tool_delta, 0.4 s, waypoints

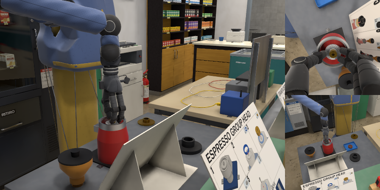R -124 397 1070, 0 100 0, 53 0 -85, 35, tips 0 -29 177, 15 30 179, -15 27 178. Base. Camera 588, 0 28 96, 100 0 0

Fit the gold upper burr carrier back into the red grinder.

R510493476500500492521t500489500i500509500m500512500 B500500500
